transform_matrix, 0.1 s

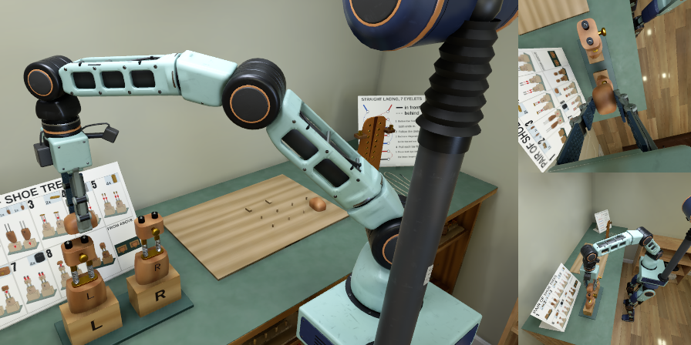R 466 435 326, -1 1 -100, -100 0 1, 42. Base. Camera -309 594 811, 69 -55 -47, -61 -79 3
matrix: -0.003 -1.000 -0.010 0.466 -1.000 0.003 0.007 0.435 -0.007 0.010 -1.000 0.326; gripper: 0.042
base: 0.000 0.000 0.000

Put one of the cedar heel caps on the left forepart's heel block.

matrix: -0.003 -1.000 -0.010 0.465 -1.000 0.003 0.008 0.438 -0.008 0.010 -1.000 0.322; gripper: 0.033
